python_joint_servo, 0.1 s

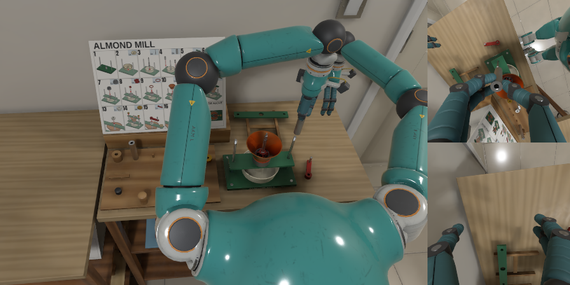R joints 115 62 -78 62 98 -92 -150, 645 -292 97, 0 0 -100, -100 7 0, 122, tips 0 -71 145, 12 69 147, -12 69 147. L joints 152 29 -81 79 -56 95 -126, 401 -110 276, 0 -1 -100, -86 51 0, 7, tips 0 12 145, 12 -12 146, -12 -13 146. Torso joints 369. Base. Camera -191 207 890, 63 -8 -77, -9 -100 2
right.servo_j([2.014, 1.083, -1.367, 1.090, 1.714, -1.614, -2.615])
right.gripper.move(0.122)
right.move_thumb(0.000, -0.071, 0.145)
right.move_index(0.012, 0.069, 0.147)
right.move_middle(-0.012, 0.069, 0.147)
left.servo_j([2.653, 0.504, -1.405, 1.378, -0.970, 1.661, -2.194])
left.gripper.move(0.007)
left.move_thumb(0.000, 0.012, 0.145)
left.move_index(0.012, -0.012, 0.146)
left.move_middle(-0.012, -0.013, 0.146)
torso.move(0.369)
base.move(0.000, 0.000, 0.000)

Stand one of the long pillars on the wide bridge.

right.servo_j([2.014, 1.083, -1.367, 1.091, 1.714, -1.614, -2.615])
left.servo_j([2.640, 0.510, -1.407, 1.404, -0.980, 1.641, -2.182])
left.gripper.move(0.000)
left.move_thumb(0.000, -0.005, 0.137)
left.move_index(0.012, 0.002, 0.140)
left.move_middle(-0.012, 0.001, 0.141)
